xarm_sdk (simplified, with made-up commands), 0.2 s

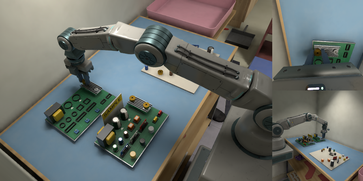R 764 77 62, 0 0 -100, -100 -9 0, 25. Base. Camera 164 503 774, 39 -52 -76, -84 -54 -6
arm.set_servo_cartesian([764.3, 76.9, 61.5, -179.8, -0.2, -85.0])
arm.set_gripper_position(191)
base.move(0.0, 0.0, 0.0)

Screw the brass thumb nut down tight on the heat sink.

arm.set_servo_cartesian([763.9, 77.9, 60.5, -180.0, 0.0, -113.5])
arm.set_gripper_position(161)
base.move(0.1, 0.0, 0.0)
